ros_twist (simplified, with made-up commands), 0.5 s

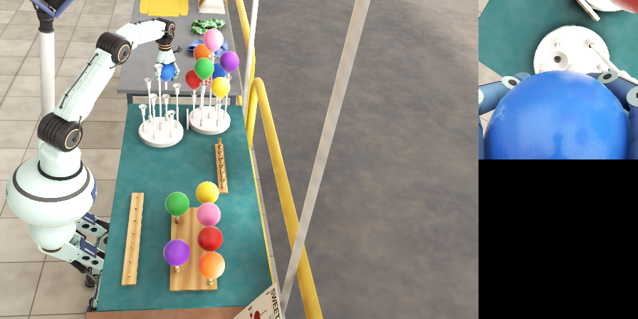R 424 460 283, 0 -1 -100, 3 -100 1, 51, tips 0 -35 146, 29 16 146, -27 16 145. Base. Camera 161 -1459 1435, 25 72 -65, 96 -26 8

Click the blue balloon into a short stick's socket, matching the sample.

twist: {linear: {x: 0.000, y: 0.000, z: -0.028}, angular: {x: 0.00, y: 0.00, z: 0.00}}
gripper: {position: 0.037}
thumb: {thumb_x: 0.000, thumb_y: 0.000, thumb_z: 0.000}
index: {index_x: 0.000, index_y: 0.000, index_z: 0.000}
middle: {middle_x: 0.000, middle_y: 0.000, middle_z: 0.000}
cmd_vel: {linear: {x: 0.000, y: 0.000}, angular: {z: 0.000}}
